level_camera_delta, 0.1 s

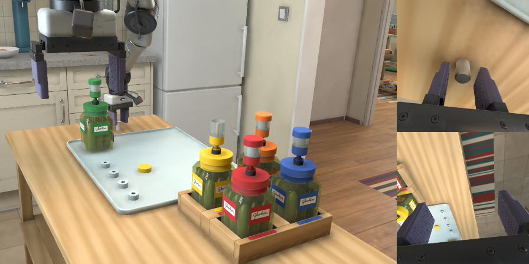R -162 139 607, 0 100 0, -87 0 -49, 94. L -282 491 1572, 0 100 0, -72 0 -70, 38. Base. Camera 1330, 1 32 95, 100 -4 0

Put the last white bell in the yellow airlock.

R500500500 L500501501500500500479
